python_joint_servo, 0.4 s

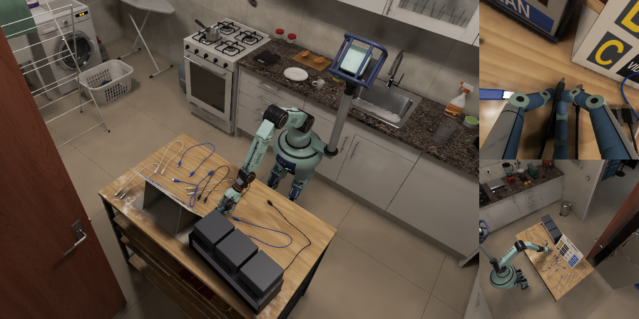R joints 2 43 103 16 -16 79, 648 -47 14, 67 -10 -74, -14 -99 1, 5, tips 0 -14 146, 8 6 144, -3 7 142. Torso joints 291. Base. Camera 1502 632 1574, -57 -40 -72, -62 78 6
arm.servo_j([0.042, 0.753, 1.794, 0.271, -0.271, 1.380])
arm.gripper.move(0.005)
arm.move_thumb(0.000, -0.014, 0.146)
arm.move_index(0.008, 0.006, 0.144)
arm.move_middle(-0.003, 0.007, 0.142)
torso.move(0.291)
base.move(0.000, 0.000, 0.000)

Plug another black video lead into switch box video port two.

arm.servo_j([0.042, 0.736, 1.802, 0.279, -0.263, 1.373])
arm.gripper.move(0.013)
arm.move_thumb(0.000, 0.010, 0.131)
arm.move_index(-0.013, -0.011, 0.126)
arm.move_middle(0.012, -0.011, 0.127)
